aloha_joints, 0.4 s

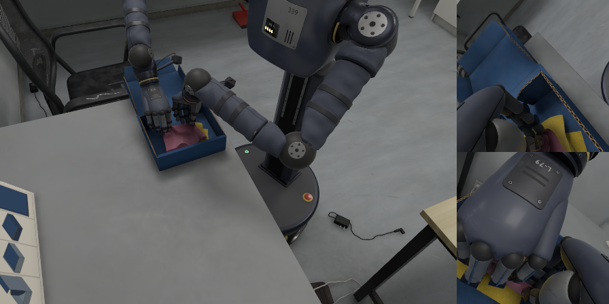R joints 71 65 -103 115 95 -22 -30, 423 -155 840, 2 19 -98, 40 90 18, 1, tips 15 38 125, 18 53 126, 3 54 126, -13 49 122, -28 51 109. L joints 50 6 -75 100 62 -78 -33, 349 -125 840, 14 11 -98, 40 90 16, 0, tips 13 -39 124, 21 -53 126, 4 -53 126, -13 -49 122, -28 -51 109. Torso joints 697. Base. Camera 861 469 1633, -49 -41 -77, -69 72 6
[0.872, 0.109, -1.309, 1.741, 1.083, -1.356, -0.570, 0.00, 0.013, -0.039, 0.124, 0.021, -0.053, 0.126, 0.004, -0.053, 0.126, -0.013, -0.049, 0.122, -0.028, -0.051, 0.109, 1.241, 1.130, -1.803, 2.014, 1.657, -0.389, -0.525, 0.01, 0.015, 0.038, 0.125, 0.018, 0.053, 0.126, 0.003, 0.054, 0.126, -0.013, 0.049, 0.122, -0.028, 0.051, 0.109, 0.697, 0.000, 0.000, 0.000]

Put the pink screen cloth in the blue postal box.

[0.865, 0.107, -1.310, 1.734, 1.081, -1.345, -0.577, 0.21, 0.015, -0.029, 0.125, 0.021, -0.064, 0.126, 0.004, -0.064, 0.125, -0.013, -0.063, 0.122, -0.028, -0.066, 0.109, 1.243, 1.128, -1.809, 2.011, 1.642, -0.397, -0.511, 0.21, 0.015, 0.029, 0.124, 0.021, 0.065, 0.125, 0.004, 0.064, 0.125, -0.013, 0.064, 0.122, -0.028, 0.065, 0.110, 0.697, 0.000, 0.000, 0.000]
